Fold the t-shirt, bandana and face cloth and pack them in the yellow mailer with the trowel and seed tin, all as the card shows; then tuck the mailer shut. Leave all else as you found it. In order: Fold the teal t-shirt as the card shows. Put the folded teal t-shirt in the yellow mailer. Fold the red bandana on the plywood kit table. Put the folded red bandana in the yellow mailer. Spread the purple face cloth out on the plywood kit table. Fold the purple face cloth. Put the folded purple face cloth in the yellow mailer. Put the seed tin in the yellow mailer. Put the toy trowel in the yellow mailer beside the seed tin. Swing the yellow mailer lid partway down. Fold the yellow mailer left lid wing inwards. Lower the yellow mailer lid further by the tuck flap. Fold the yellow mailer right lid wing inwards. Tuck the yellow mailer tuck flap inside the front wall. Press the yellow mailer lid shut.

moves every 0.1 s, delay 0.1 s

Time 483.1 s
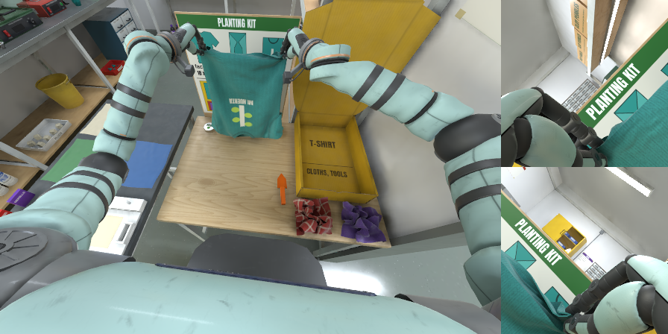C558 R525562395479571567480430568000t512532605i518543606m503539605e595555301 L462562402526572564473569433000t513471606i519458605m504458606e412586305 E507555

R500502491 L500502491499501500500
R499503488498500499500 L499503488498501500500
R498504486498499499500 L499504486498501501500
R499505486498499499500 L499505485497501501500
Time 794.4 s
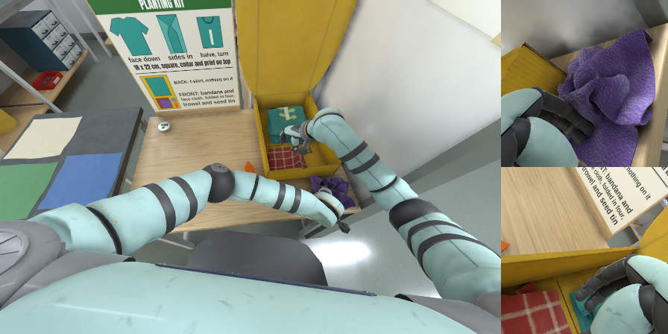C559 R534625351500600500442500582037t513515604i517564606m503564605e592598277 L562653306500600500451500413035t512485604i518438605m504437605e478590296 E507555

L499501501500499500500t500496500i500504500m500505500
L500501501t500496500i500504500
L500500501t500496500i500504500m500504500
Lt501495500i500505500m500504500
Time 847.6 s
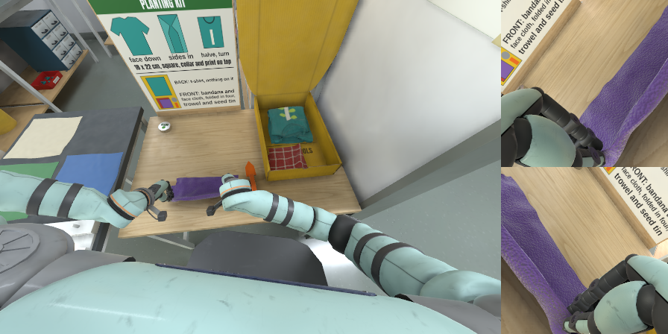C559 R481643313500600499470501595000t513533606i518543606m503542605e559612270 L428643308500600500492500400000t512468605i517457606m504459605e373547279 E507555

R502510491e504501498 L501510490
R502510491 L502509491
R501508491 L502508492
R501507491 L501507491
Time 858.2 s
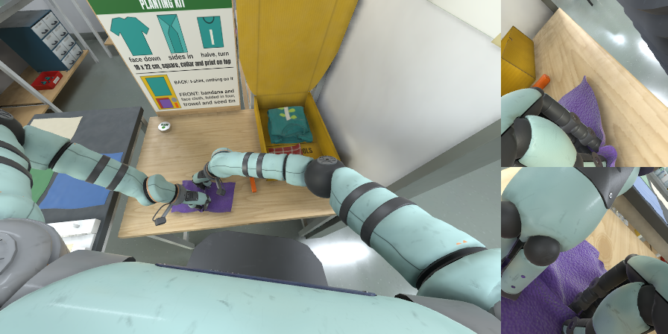C559 R454653322500600500401500511003t513529605i518544606m503545605e541583296 L455653303500600500402500480002t512473605i518457606m503459605e388551301 E507555

Li500508497
hold
hold
Lm500504498
L500501498
hold
hold
hold
hold
hold
hold
L500502499
hold
L500501499
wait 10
R501497500 L501497498
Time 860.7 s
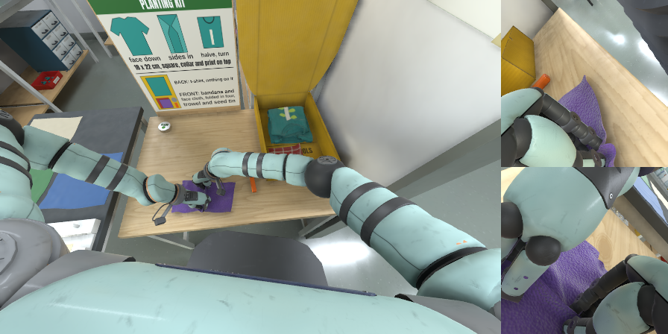C559 R454653322500600500401500511002t513530605i517544606m503545605e541583296 L455653303500600500402500480000t512470605i519457606m503458605e388551301 E507555

R501492500 L501493498
R501488499 L500489499t502487496
R501485499 L500485499i498508497
R501482499e504487508 L501483498
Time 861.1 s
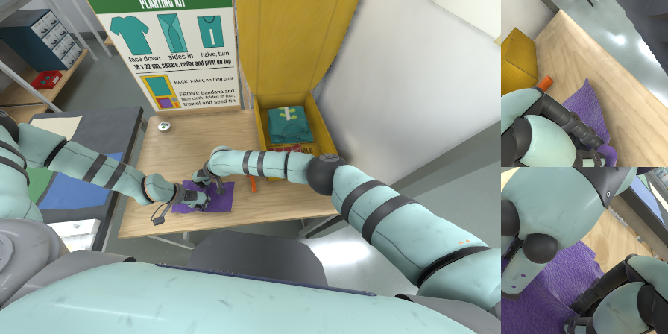C559 R455651322501600500401501511001t512531605i517544606m503545605e543582297 L455651302500600500402500480000t512470605i519457606m503457605e388548300 E507555

R502480499e504484509 L502481499
R502478499 L502479499t502486496
R502475500 L502477500
R502474500 L502475501
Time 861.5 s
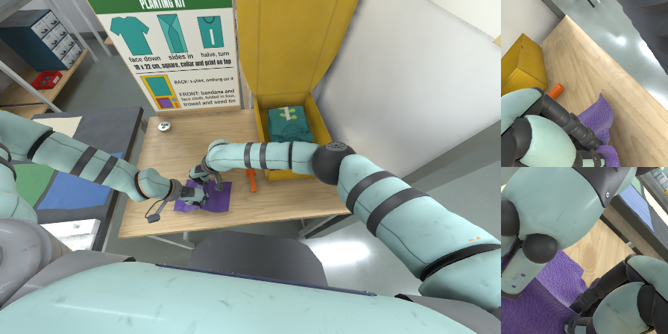C559 R455642322501600500401501511001t512531605i517544606m503545605e545576301 L456642302500600500402500480000t512470605i517457606m503457605e388541300 E507555

R503474500 L503474501i499509496m501505498
R504474501 L504475501
R504474502 L504475501
R504476503 L504476503
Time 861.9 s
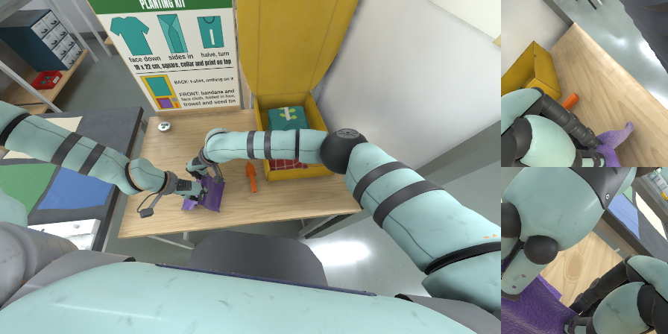C559 R456632322501600500401501511001t512531605i517544606m503545605e548570304 L456633303500600500402501480000t511470605i517457606m503457606e389531299 E507555

R505477504500501500500 L505477504
R507479506 L507479505
R509481508500501501500 L509480508
R510482510 L510482510
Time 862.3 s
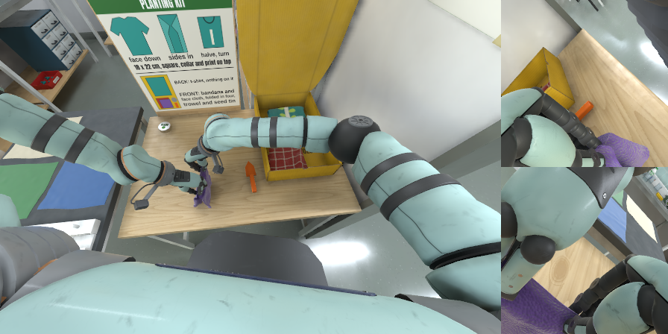C559 R458622324501600500401501512001t512531605i517544606m503545605e551564306 L458623305501600500402501480000t511469605i517457606m503457606e391521298 E507555

R510483511500502500500 L511484511
R510485511 L510485511
R510487511500501500500 L510486511
R510489510 L510489510
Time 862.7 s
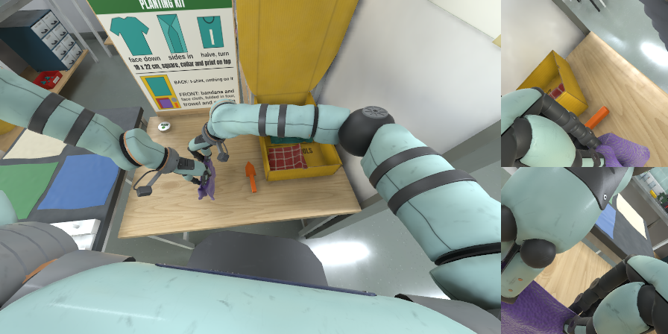C559 R462614330500600500401500515001t512531605i517544606m503545605e555560308 L463615310500600500402500480000t511469605i517457606m503457606e396513300 E507555

R509491509501501500500 L509490509
R508492508 L508491508
R506493506500501500500 L507494506
L504496503
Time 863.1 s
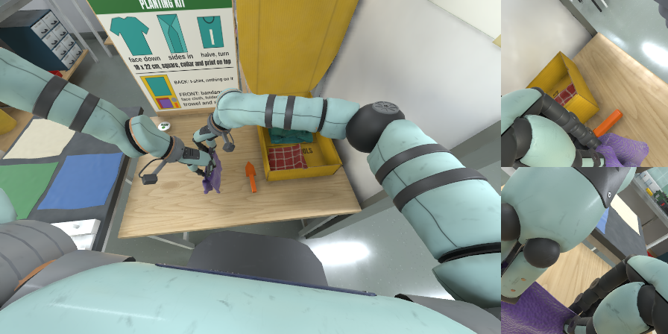C559 R466611335500600501401500516001t512531605i517544606m503545605e557558308 L466611315500600500402500480000t511469605i517457606m503457606e400509301 E507555

hold
hold
hold
hold
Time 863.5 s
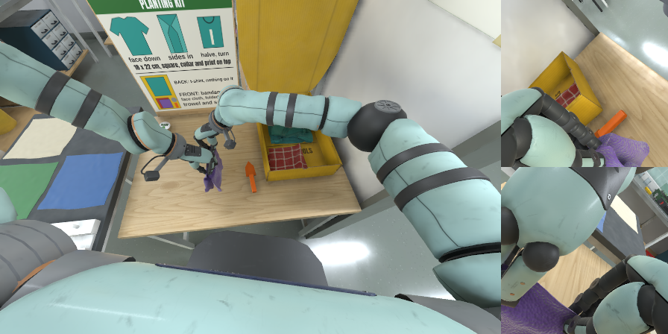C559 R466610335500600500401500516001t512531605i517544606m503545605e558558308 L467610316500600500402501480000t511469605i517457606m503457606e401509302 E507555

hold
hold
hold
hold
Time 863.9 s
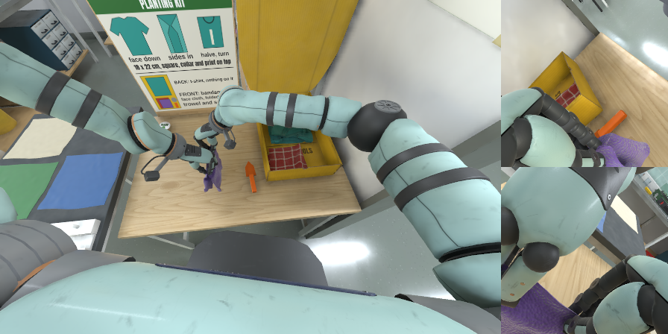C559 R466610335500600500401500516001t512531605i517544606m503545605e558558308 L467610316501600500402501480000t511469605i517457606m503457606e401509302 E507555

hold
hold
hold
hold
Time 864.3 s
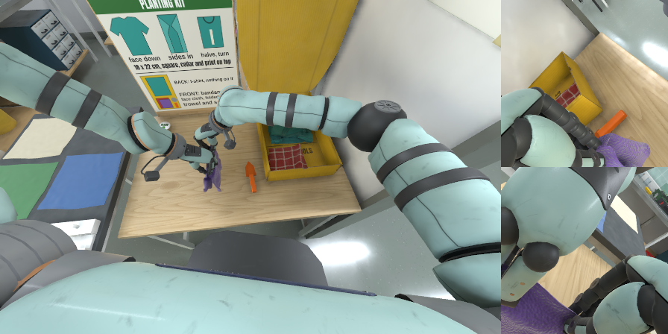C559 R466610335500600500401500516001t512531605i517544606m503545605e558558308 L467610316501600500402501480000t511469605i517457606m503457606e401509302 E507555

hold
hold
Re500514497
Re498533492
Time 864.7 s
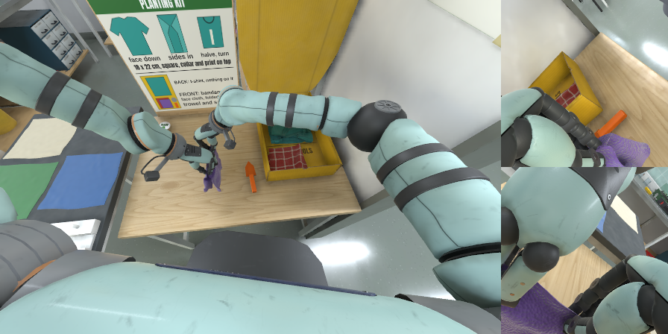C559 R466610335500600500401500516001t512531605i517544606m503545605e558558308 L467610316501600500402501480000t511469605i517457606m503457606e401509302 E507555

Re494542487
Re490542484
Re485540481
Re480537478
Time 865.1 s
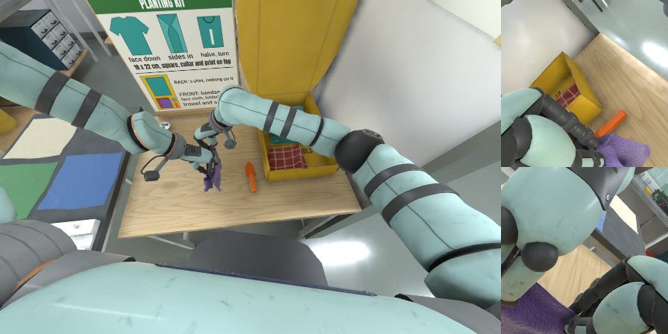C559 R466610335500600500401500516001t512531605i517544606m503545605e555574303 L467610316501600500402501480000t511469605i517457606m503457606e401508301 E507555

Re476533476
Re478525480
hold
hold
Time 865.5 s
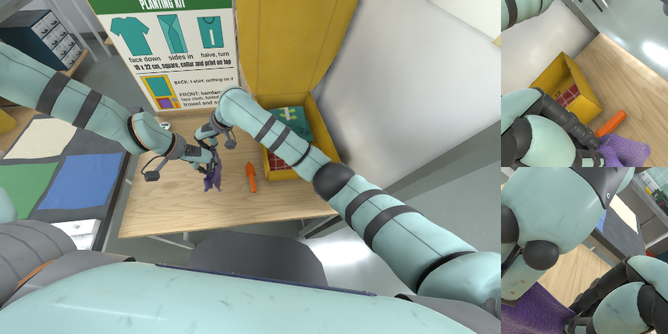C559 R466610336500600500401500516001t512531605i517544606m503545605e546588294 L467610316501600500402501480000t511469605i517457606m503457606e401509302 E507555

hold
hold
hold
hold
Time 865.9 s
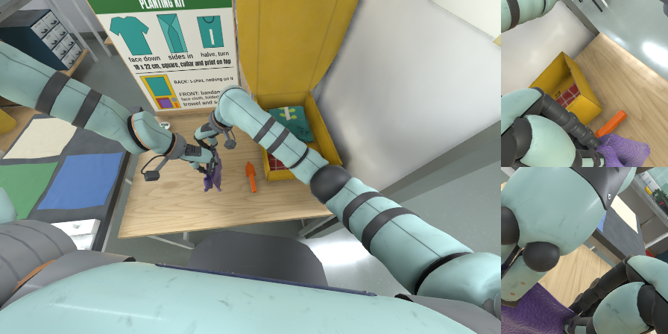C559 R466610336500600500401500517001t512531605i517544606m503545605e546589293 L467610316500600500402501480000t511469605i517457606m503457606e401509302 E507555

R503497500 L503497500
R505496502e505496503 L505496502
R507496502e508494505 L507496503
R507495503e508494506 L508496503
R508495503e508494506 L508495503
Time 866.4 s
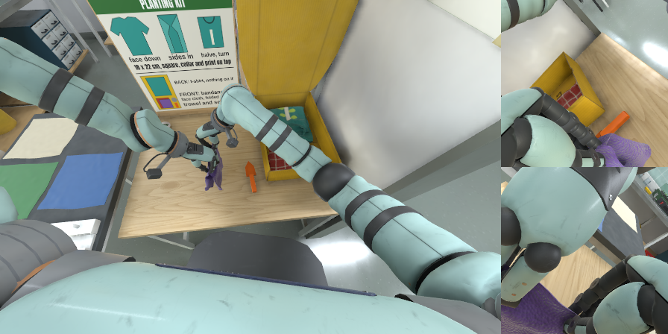C559 R468609337500600500401500516001t512531605i517544606m503545605e548587295 L469609317501600500402501480000t511469605i517457606m503457606e403508303 E507555

R508495503e509493506 L508495503
R509494504e510492506 L509494504
R510494504500501500500e510493505 L510494504
R511494505e510493505 L511494504
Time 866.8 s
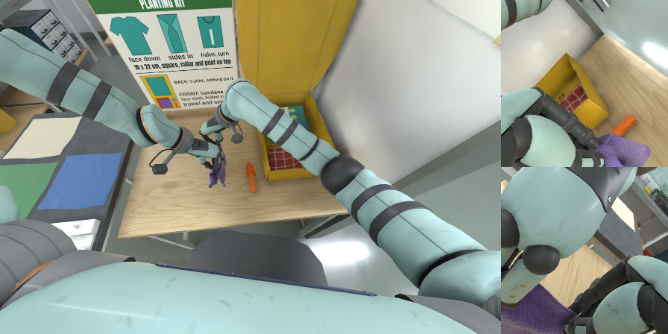C559 R471607339500600500401500517001t512531605i517544606m503545605e552584297 L472608319500600500402500480000t511469605i517457606m503457606e406506304 E507555

R512494505e511492506 L511494505500500501500
R512494505e513490506 L512494506
R513493506500501500500e514487507 L513494506
R513493506e514487507 L514494506
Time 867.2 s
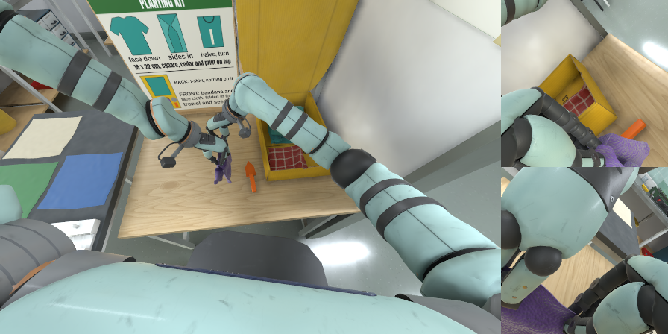C559 R476606341500600500402500517001t512531605i517544606m503545605e557581300 L477605322500600500402500480000t511469605i517457606m503457606e412504306 E507555

R514494506e512492504 L514494506
R514494506e510496501 L514494506
R515494506500501501500e509497501 L515494507
R516495506 L517495507
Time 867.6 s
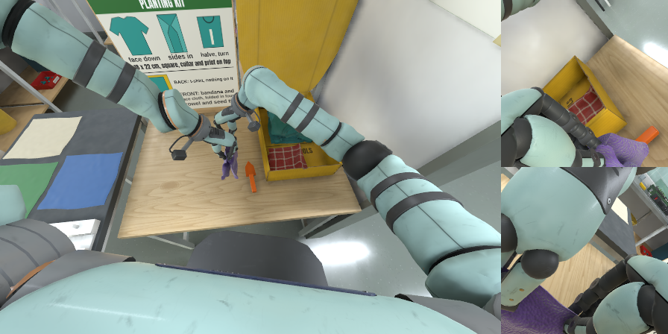C559 R482603344500600500402500518001t512531605i517544606m503545605e563577302 L483603325500600500402500480000t511469605i517457606m503457606e417502308 E507555

R517496507500501500500 L517495507
R517496507 L517496506
R517496507 L517496507
R518496507 L518496507
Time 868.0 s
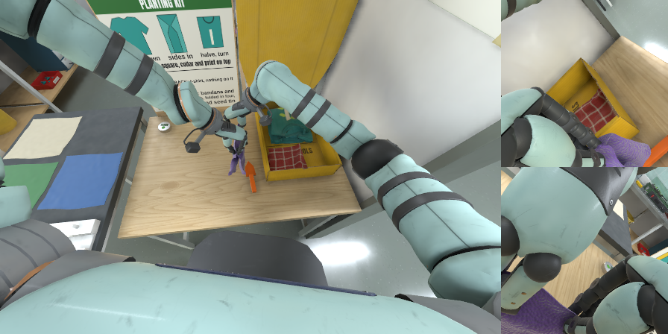C559 R489602348500600500402500520001t512531605i517544606m503545605e567576302 L490602329500600500402499480000t511469605i517457606m503457606e424502310 E507555

R519496507 L518497507
R519496508 L518497507
R519496508 L519496508
R519497507 L519496507
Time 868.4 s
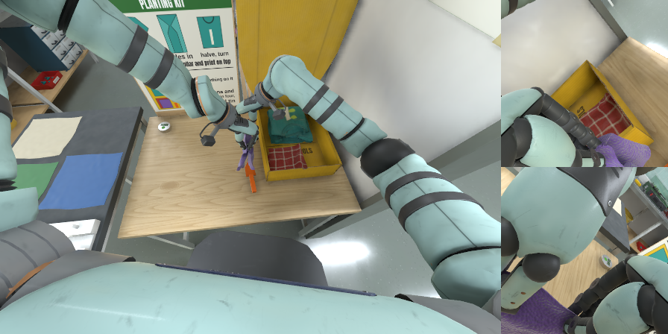C559 R496601351500600500402500520001t512531605i517544606m503545605e572575302 L497601332500600500402499480000t511469605i517457606m503457606e432501311 E507555

R520497507 L519497506
R519497506 L519498506
R519497505 L519498505
R520498504 L520498504
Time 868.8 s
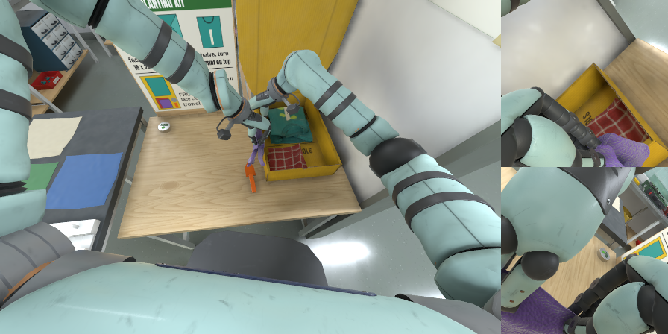C559 R504600355500600500402500520001t512531605i517544606m503545605e576574301 L505600336500600500402499480000t511469605i517457606m503457606e440502312 E507555

R521499503 L521499503
R521500503 L521500503
R521501503 L520501503
R519502502 L518502502
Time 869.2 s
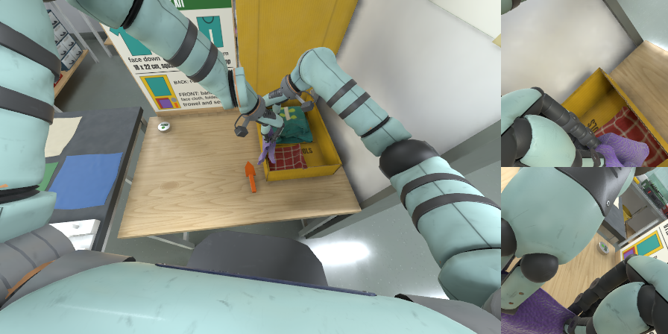C559 R515600358500600500402500520001t512531605i517544606m503545605e581574300 L516601338500600500402499480000t511469605i517457606m503457606e449503313 E507555

R516502501 L515503501
R512505500 L512505501
R508509500 L508508500
R506513500 L506513499
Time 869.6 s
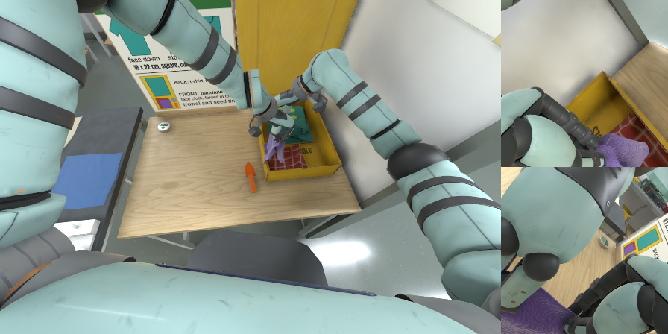C559 R522603359499600500402499520001t512531605i517544606m503545605e585575298 L523603340499600500402499480000t511469605i517457606m503457606e456506313 E507555

R504515499 L504516499
R502515499 L501515500
R499513499 L499513499
R495511498 L495511498
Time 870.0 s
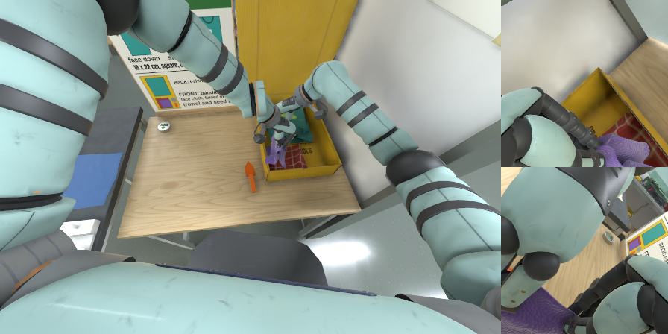C559 R524609359500600500402500520001t512531605i517544606m503545605e585578296 L525610340500600500402500480000t511469605i517457606m503457606e458512316 E507555

R491509498 L491509498
R489508498 L489508498
R489506498 L489507497500501500500
R490505498 L491505498
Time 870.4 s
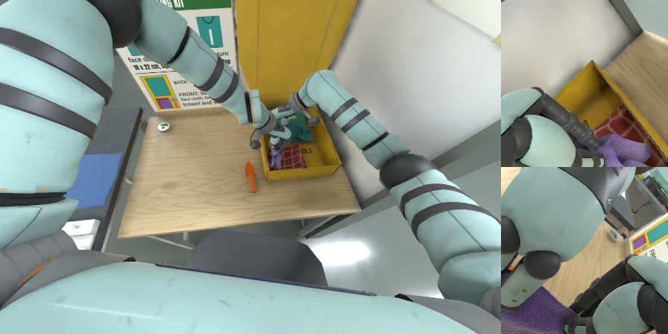C559 R521615359500600500402500520001t512531605i517544606m503545605e583581295 L522615340500600500402500480000t511469605i517457606m503457606e455516318 E507555

R492504498 L492504498
R493503498 L492503498
R492502498 L492502498
R492501498 L492501498
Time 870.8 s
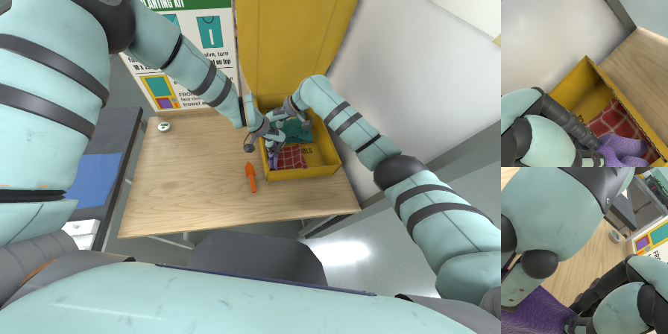C559 R517617358500600500402500520001t512531605i517544606m503545605e580582296 L518617339500600500402500481000t511469605i517457606m503457606e451518319 E507555

R494500498 L493500498
R496499498
L499499499
hold
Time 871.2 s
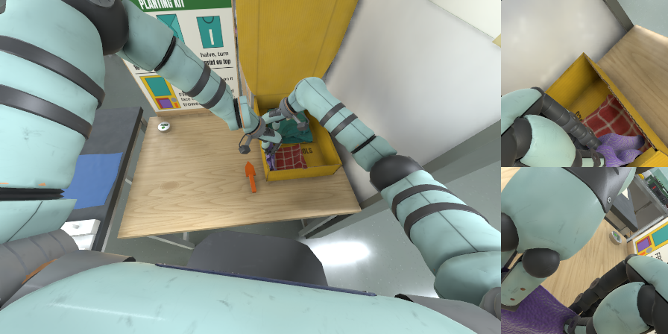C559 R515618358500600500402500520001t512531605i517544606m503545605e579582296 L516618339500600500402500481000t511469605i517457606m503457606e449518320 E507555

hold
hold
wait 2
L499499499
R499498499
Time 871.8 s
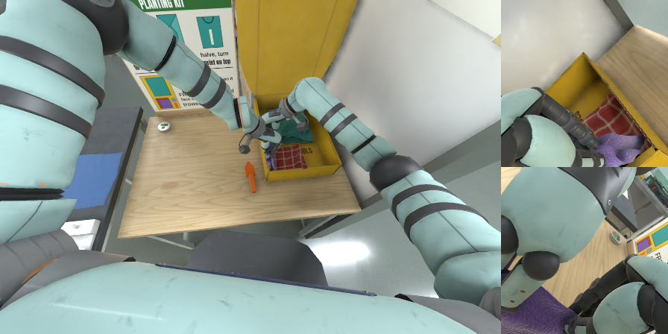C559 R515618358500600500402500520001t512531605i517544606m503545605e579582296 L516618339500600500402500481000t511469605i517457606m503457606e449518320 E507555

L499498499
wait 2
R501501499 L500501499
R501503499 L501503499
R501504499 L502504499
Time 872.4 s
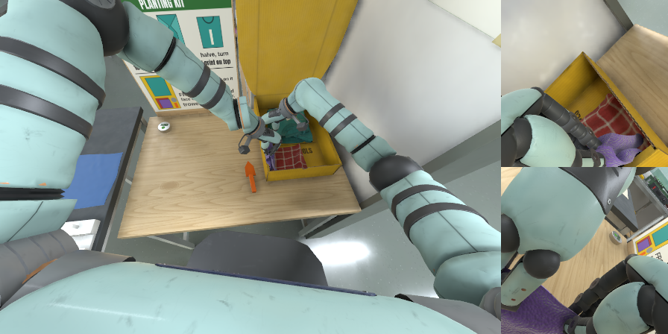C559 R515618358500600500402500520001t512531605i517544606m503545605e579583296 L516619339500600500402500481000t511469605i517457606m503457606e449519320 E507555

R502505499 L503504499
R503505499 L504505499
R504505499 L504506499
R505505499 L504506500
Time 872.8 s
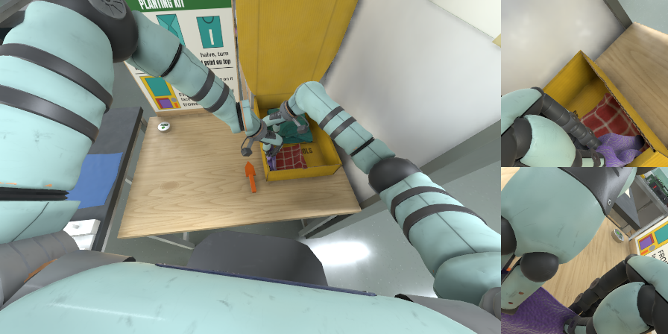C559 R516622358500600500402500520001t512531605i517544606m503545605e578584295 L517622339500600500402499481000t511469605i517457606m503457606e450521320 E507555

R506505500 L506506500
R507506500 L507506499
R509506499 L508505500
R510505499 L510505500
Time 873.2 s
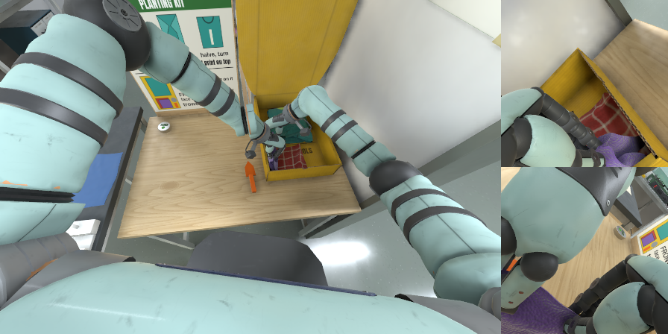C559 R519625358500600500402500520001t512531605i517544606m503545605e579585294 L520625339499600500402499481000t511469605i517457606m503457606e453525321 E507555

R510505500 L510505500
R511505500 L511505499
R512505500 L511505500
R512505500 L512506500
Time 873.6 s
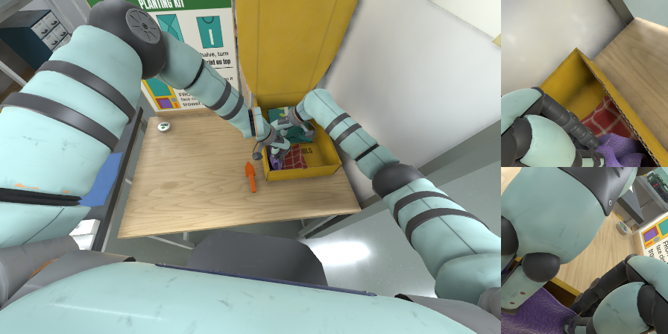C559 R523628359500600500402500520001t512531605i517544606m503545605e581586293 L524627340499600500402499481000t511469605i517457606m503457606e457528321 E507555

R512506500 L512506500
R512506500 L511506500
R512506500 L511506500
R512507500 L512507500
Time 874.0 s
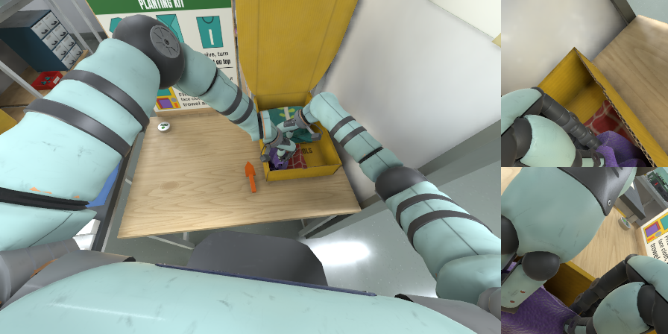C559 R529631359499600500402499520001t512531605i517544606m503545605e583587291 L531631340499600500402499481000t511469605i517457606m503457606e463531320 E507555

R511507500 L512508500
R511507500 L511508500
R511508500 L511507500
R510508500 L510507500
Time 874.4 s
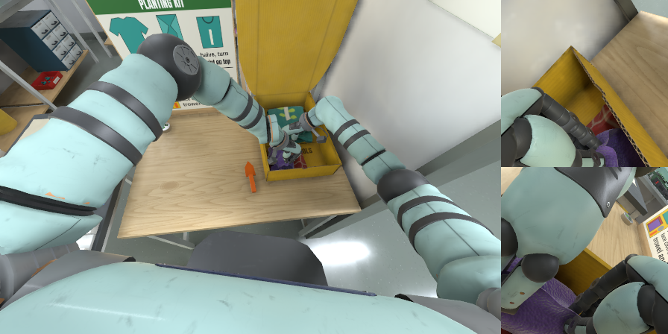C559 R535635360500600500402500520001t512531605i517544606m503545605e584588290 L536635341499600500402499481000t511469605i517457606m503457606e468536319 E507555

R509508500 L509508500
R509508500 L509508500
R509507500 L509508500
R509507500 L508508500
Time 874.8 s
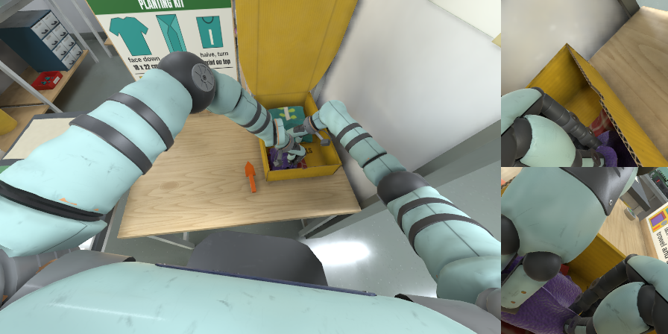C559 R539639360500600500402500520001t512531605i517544606m503545605e584589289 L540639341499600500402499481000t511469605i517457606m503457606e473541317 E507555

R508507500 L508507500
R507507500 L508507500
R507507499 L507507499e506514496
R507506499 L506506499e504513496
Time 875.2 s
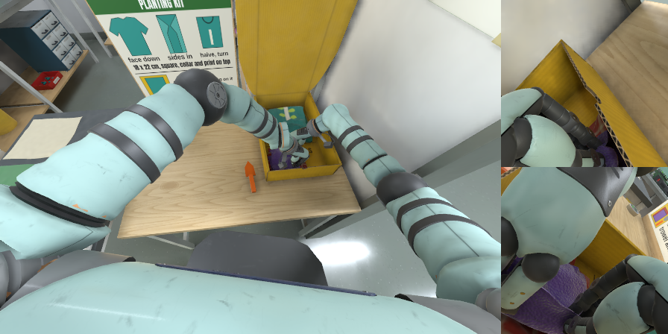C559 R543644361499600500402499520001t512531605i517544606m503545605e584589289 L545644342499600500402499481000t511469605i517457606m503457606e478546315 E507555

R506505500 L506505500e505513496
R505504500 L506505499e505512495
R505503499 L505504499e505511495
R506502499 L505502500e504510496
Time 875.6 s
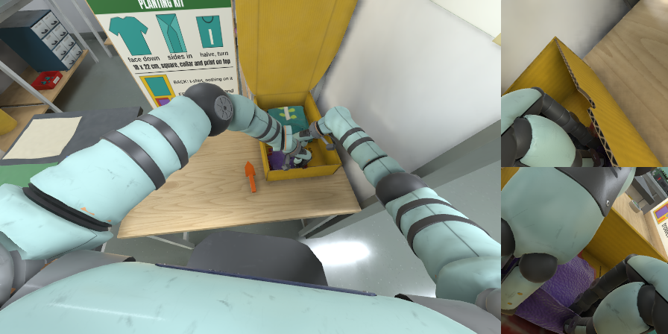C559 R546647361499600500402499520001t512531605i517544606m503545605e584590289 L548647342499600500402499481000t511469605i517457606m503457606e480551313 E507555

R505502499 L504502500e504510496
R504501500 L504501499e504509496
R503500500 L503500499e503507497
L501500499e501506498
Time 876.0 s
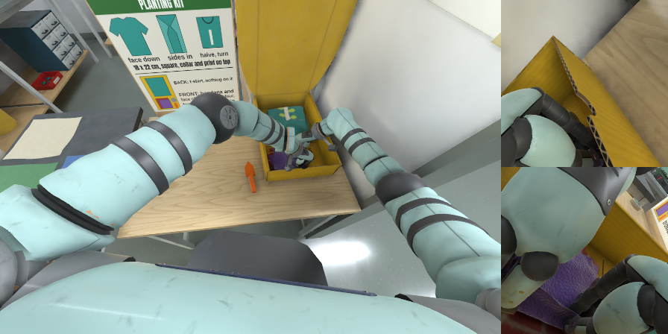C559 R549648361499600500402499520001t512531605i517544606m503545605e583589289 L550648342500600500402499481000t511469605i517457606m503457606e482555311 E507555

hold
hold
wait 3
R500498499
hold
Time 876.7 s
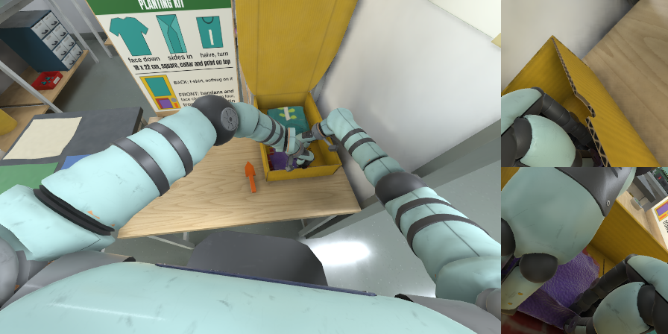C559 R549649361500600500402500520001t512531605i517544606m503545605e583589289 L551648342500600500402500481000t511469605i517457606m503457606e482555311 E507555

hold
Rm500497498 Lt502487496i500508497m501505498
R500498498t501504498i501500499m500503499 L500499499t502495497i501501499m500498499
R501498498t501493499i501511500m500511500 L501499499t501506499i501488501m500488500
R502498498t500487500i501518500m500513500 L501498499t501512500i501484501m500486500
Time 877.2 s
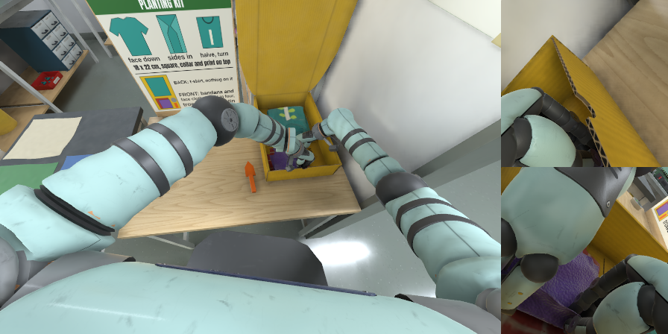C559 R550649361500600500402500520003t512531604i517545606m503547605e584589289 L551649342500600500402500481001t512469605i517456606m503456605e482556311 E507555

R502498499t500486501i500515500m500512501 L501498499t501514500i500484500m500487500
R502498499t500492500 L501498499t500509500i500491499m500491500e499506500
R501498498t500497500i500502500 L501498499i500495499e498506500
R501498498 L501498500t500501500i500497499m500498500e500505499
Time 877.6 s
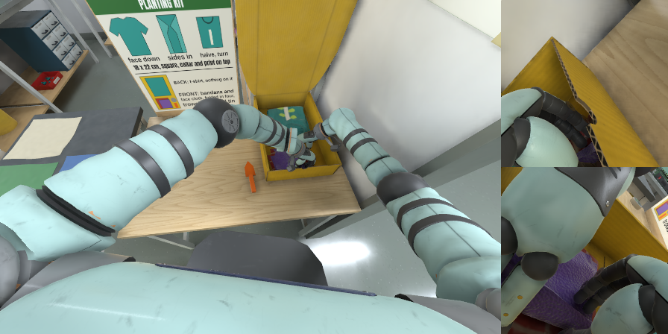C559 R551648361500600500402500520030t513519605i518561605m503560606e584589289 L552649342499600500402499481029t513482604i518440605m503440606e482557310 E507555

R502497498 L501497499i500497499e501503499
R502495498 L500495499i500498500e500501500
R500493498 L500493499e499498500
R499492498 L499492499i500501501e499497501
